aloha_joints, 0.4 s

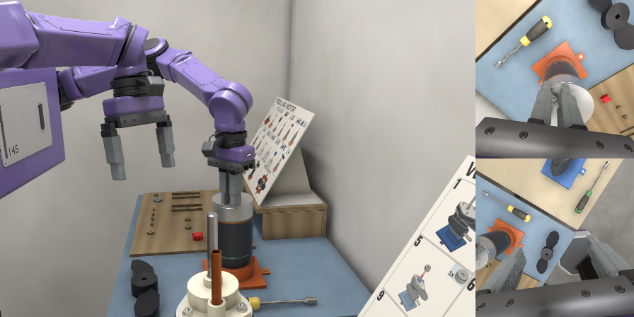R joints 123 46 77 121 -37 -113 -31, 413 -146 335, 13 -11 -98, -63 -77 0, 94. L joints 110 9 61 73 92 87 -98, 558 19 215, 0 0 -100, -80 60 0, 15. Torso joints 746. Base. Camera 598 -827 535, -3 97 -26, 100 3 0
[1.925, 0.161, 1.060, 1.276, 1.614, 1.510, -1.704, 0.15, 2.149, 0.801, 1.349, 2.120, -0.646, -1.968, -0.543, 1.00, 0.746, 0.000, 0.000, 0.000]

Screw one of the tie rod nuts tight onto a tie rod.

[1.922, 0.123, 1.033, 1.207, 1.647, 1.515, -0.741, 0.15, 2.148, 0.801, 1.349, 2.121, -0.647, -1.967, -0.543, 1.00, 0.747, 0.000, 0.000, 0.000]
